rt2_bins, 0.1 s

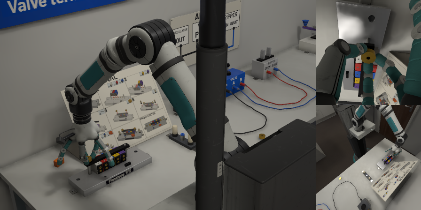R 618 68 93, -1 -1 -100, 69 -72 0, 20, tips 0 -17 147, 91 -29 144, 11 15 147, -11 15 147, -89 -29 145. Base. Camera -527 703 935, 68 -57 -45, -66 -75 -3

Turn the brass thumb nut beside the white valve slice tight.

0 128 128 128 128 127 88 247 128 128 128 128 128 128 128 128 128 128 128 128 128 128 128 128 128 128
